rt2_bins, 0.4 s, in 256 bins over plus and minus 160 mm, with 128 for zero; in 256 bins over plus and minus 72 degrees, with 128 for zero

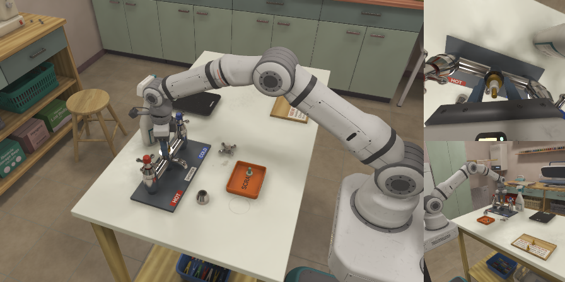R 750 -15 113, 1 0 -100, 40 -91 0, 43. Base. Camera 279 728 900, 28 -70 -66, -93 -36 -1

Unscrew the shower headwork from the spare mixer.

0 128 128 128 128 128 127 207 128 128 128
